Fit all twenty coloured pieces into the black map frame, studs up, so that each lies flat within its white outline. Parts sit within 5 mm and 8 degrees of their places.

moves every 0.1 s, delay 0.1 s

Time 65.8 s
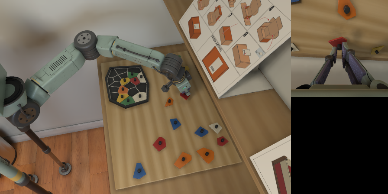C553 R545692405538590520467493594012e438643428

R448496504499538514500e468502524
R448497504498539513500e467506523
R448498504497539511500e469511521
R448499504496540509500e468513520
R449499504495540507500e471515517
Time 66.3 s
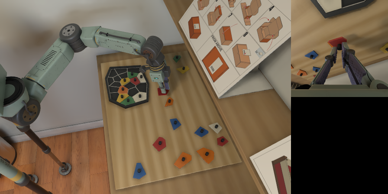C553 R518690407523597498535493593012e420645441

R448500504493540506500e470518516
R447501504491541504500e470522515
R449502503490539502500e471525513
R449503504489539500500e471526511
R449504504488539499500e470523509
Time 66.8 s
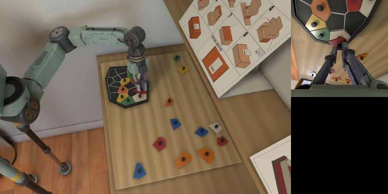C553 R491690409506597475588506548012e404655449

R448504504487539497500e464515508
R453505503487534496500e466502505
R459505503488529496500e469497503
R469507502490522496500e475499502
R479509501492515497500e484504501
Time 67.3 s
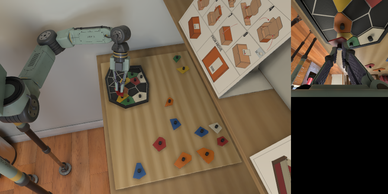C553 R467693411491590457599504487012e386660453

R489516501495508499500e491511501
R496520501498504500500e496513500
R499513500
hold
hold
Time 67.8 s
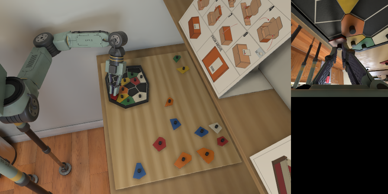C553 R461700411486586452596500472012e382665453

R500500500
hold
hold
R500500500
R500502501
R500504501
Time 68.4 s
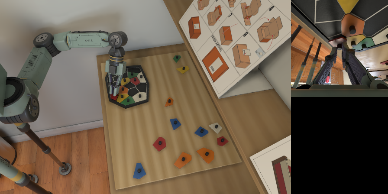C553 R461700411486587452596500472012e381665453

R500505501
R500505500
R500504500
R499503500500500500510
R499501500500500500507
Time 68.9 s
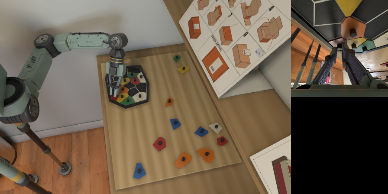C553 R461702412486586452596500472012e381666453

R500501500
R501500500
hold
hold
hold
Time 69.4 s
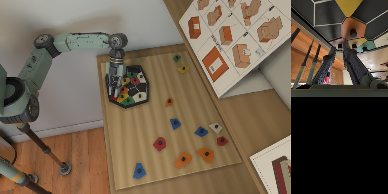C553 R461703412486586452596500472019e381666453

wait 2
R502487507
R505475512500501499500e505476499
R512476500502505497500e510467498
R518487481504509494507e520476497
R528496464505515490500e534490496
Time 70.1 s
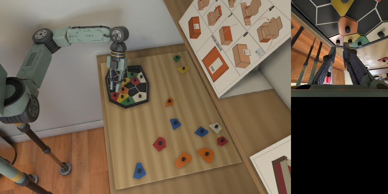C553 R464695413486588454595498467019e383659453

R535500455506520488500e543495494
R537501451507522488500e551495490
R538502449508522488500e553493486
R539502449508523489500e555490481
R538502450508523490500e555488476
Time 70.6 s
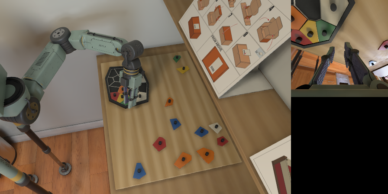C553 R482695389490595469575487435026e406654448

R539502449509523490500e557489470
R538502450509523491500e554489466
R537502450509523492500e554492460
R538502450509523493500e551490455
R534504455508521494500e543492456
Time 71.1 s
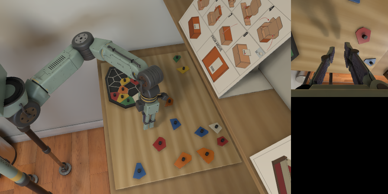C553 R502696362495599488539491408026e436648431

R530506462508518495500e535496460
R522510472506514496500e525499469
R514512483504509498500e514504482
R507508493e507503491
hold
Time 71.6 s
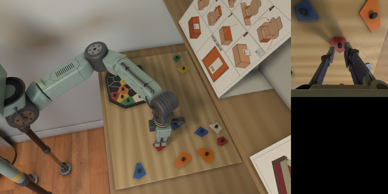C553 R514700346499600500513500401026e452647413

hold
hold
R500506501
R501511501
R501512501
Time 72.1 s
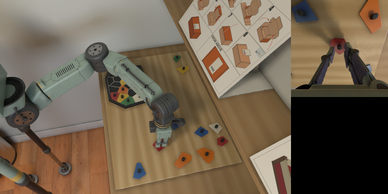C553 R514702347500600500513500401026e453647412

R500509500500500500482
R500505500
R500503500
hold
hold
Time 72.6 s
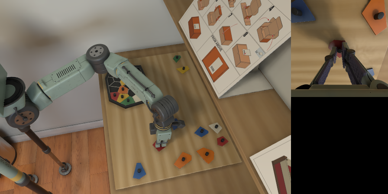C553 R514705347500600500513500401011e453650413

hold
hold
R500500500500501500497
hold
hold
R500487500
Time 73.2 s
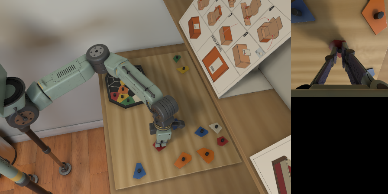C553 R514705347500600500513500401011e453650413

R499474501500498500500e497486499
R497471508500490500500e493484504
R493479516500480500500e488486511
R489490525500470500500e482491520
R486496532500462500500e477491525
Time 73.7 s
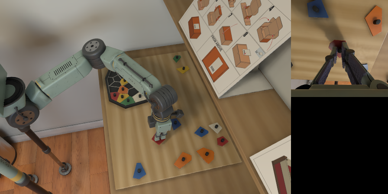C553 R512695351500600500532500405011e450644414

R485499535500459500500e475491525
R484500535500457501500e473491524
R484500535500457501500e473491522
R485499535500458500500e472491521
R485500535500457500500e471489519
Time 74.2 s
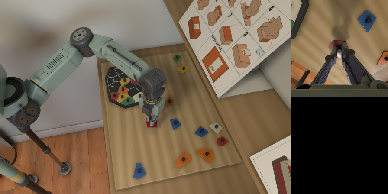C553 R504694369500600500588500453011e437640427

R485500535500457500500e471490517
R485500535500458501500e471492516
R484499534500458501500e474504518
R484499535500457501500e474506517
R485500535500457500500e472499514
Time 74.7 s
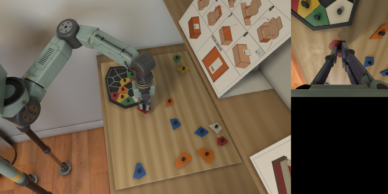C553 R496694388501600500596500528011e422637437

R485500535500457500500e471491510
R484499535500457500500e474500511
R484500535500458501500e475507512
R485500534500459501500
R487500531500462501500
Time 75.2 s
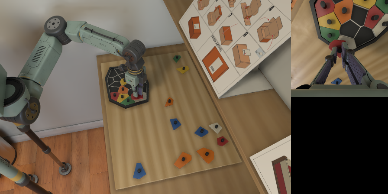C553 R488694406501600500549500587011e407637444

R488500527500467500500
R491503520500475500500
R494507514501483500500e490497501
R497514508501491501500e495500501
R498518503
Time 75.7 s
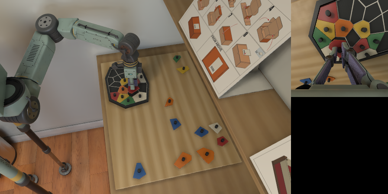C553 R483697417500600500504500600011e398637446

R500513500500499500500
hold
R500500500
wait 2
R500501500
R500502500
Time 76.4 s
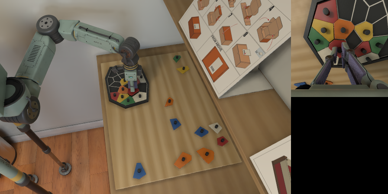C553 R483701418500600501502499600011e398638447

R500504500
R500505499
R500504499
R500503500500500500508
hold
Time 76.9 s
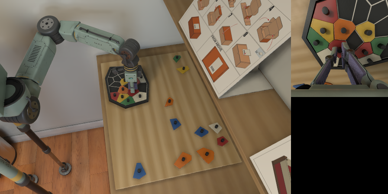C553 R483703418500600501502499600011e398639447

hold
R500500500
hold
hold
R500487500
R502475498e500488496
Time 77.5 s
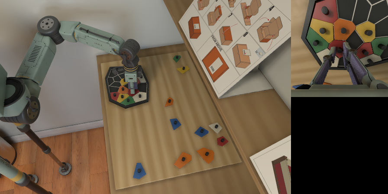C553 R483704418500600501502499600019e398640447

R510478491500502499500e509488494
R520492482499504499507e521497494
R531499472499507499500e534502491
R538500465499508498500e541503487
R542499461499509497500e545503483
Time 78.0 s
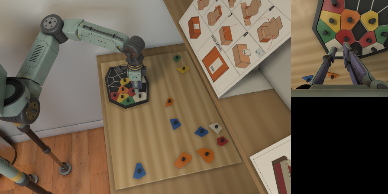C553 R491696411501600500507500600023e406637444

R544499460500510497500e546504480
R543500460500510497500e544505478
R543500460499509497500e542504475
R542500462499509496500
R542500462500509496500
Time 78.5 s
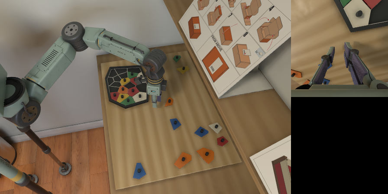C553 R513696390505600498524501597026e429638433

R539504464500508497500
R534507469500507497500e530507473
R525511478500505497500e521506480
R517511487500503498500
R508508494
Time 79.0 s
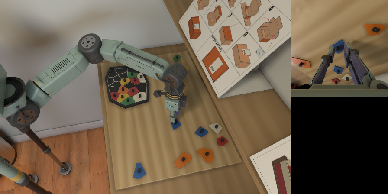C553 R531698373509600496537500593026e446642419

R503503498500501499500
hold
hold
R500506500
R501511500
